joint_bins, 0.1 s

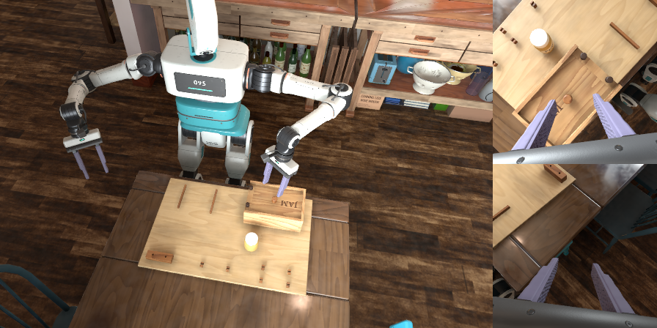R joints 25 69 -12 111 -99 84 -9, 472 -359 171, 36 25 -90, 58 -82 0, 64. L joints 110 79 -107 117 -86 80 -1, 410 342 173, 14 -11 -98, -63 -78 0, 70. Torso joints 340. Base. Camera 1217 353 1325, -61 -9 -79, -17 98 2

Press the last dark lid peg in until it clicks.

128 128 128 128 128 128 128 128 131 140 132 131 128 133 129 139 128 128 128 128
